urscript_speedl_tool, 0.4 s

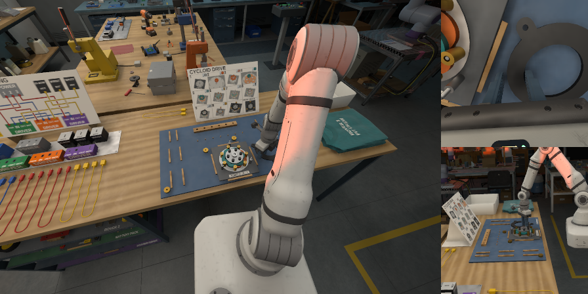R 216 685 490, 0 100 0, 72 0 69, 34. Base. Head -6 52. Camera 708, 0 79 62, 100 0 0

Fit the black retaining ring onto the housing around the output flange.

speedl(in_tool([0.001, 0.000, 0.004, -0.01, 0.01, 0.00]), a=5)
rq_move(254)
set_base([0.000, 0.000, 0.000])
set_head([0.00, 0.00])
